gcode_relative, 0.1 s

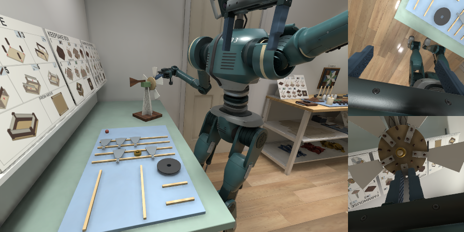R 197 -554 1065, 92 32 -22, -33 95 -1, 10. L 331 301 1242, 0 -1 -100, 0 -100 1, 110. Base. Camera 665 569 1209, -46 -82 -34, -88 48 4

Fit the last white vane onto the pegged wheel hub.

T1 G91 G1 X2.8 Y0.4 Z-0.1 A0.4 B0.1 C-0.3 S0.4
